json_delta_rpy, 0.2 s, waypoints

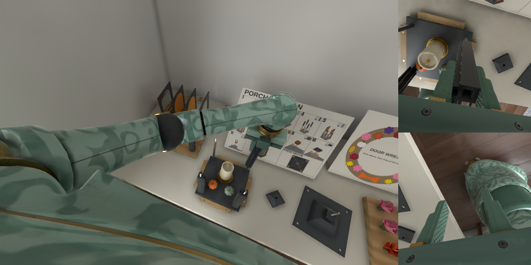R 123 -313 160, 1 -1 -100, -99 12 -1, 48. L 444 -38 225, 0 0 -100, 2 -100 0, 26. Base. Head 24 55. Camera 92 29 755, 52 23 -82, 40 -92 0

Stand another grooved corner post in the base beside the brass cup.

{"right": {"position": {"x": -0.1, "y": 0.0, "z": 0.0}}, "left": {"position": {"x": -0.7, "y": -0.5, "z": -39.4}, "rotation": {"roll": -0.2, "pitch": -0.3, "yaw": 0.0}, "grip": 0.12}, "base": {"forward": 0.0, "left": -0.1, "turn_left": 0.0}, "head": {"pan": 0.0, "tilt": -0.1}}
